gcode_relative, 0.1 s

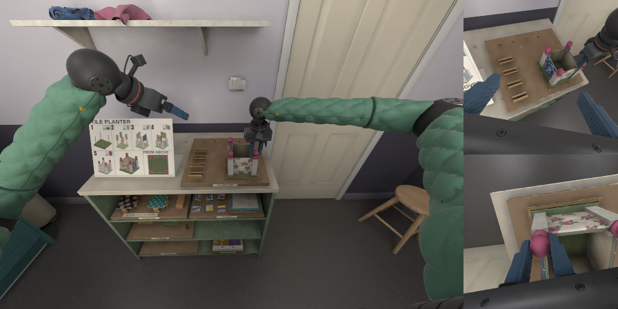R 720 -244 171, 0 0 -100, 8 100 0, 26. L 676 76 411, 53 -53 -66, -69 -72 2, 110. Base. Camera 148 -18 623, 78 -15 -61, -19 -98 0

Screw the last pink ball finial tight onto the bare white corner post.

T1 G91 G1 X0.0 Y-0.5 Z-0.1 A-0.1 B0.0 C-11.4 S0.0
